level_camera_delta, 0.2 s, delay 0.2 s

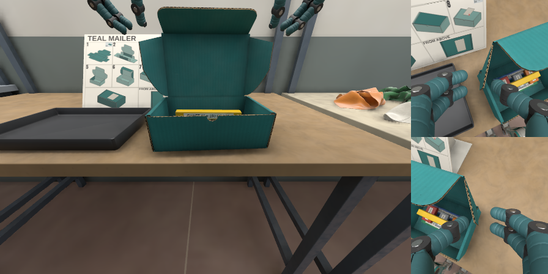R 170 -81 381, -31 85 43, 89 10 45, 28, tips 0 -23 146, 12 22 147, -12 21 147. L -156 -81 368, 28 85 44, 91 -10 -39, 31, tips 0 24 146, 12 -24 147, -12 -23 147. Base. Head 0 28. Camera 965, 0 47 88, 100 0 0

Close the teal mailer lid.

R506490525475542499514t500492500i500507500m500509500 L495492523468460501511t500506500i500494500m500494500
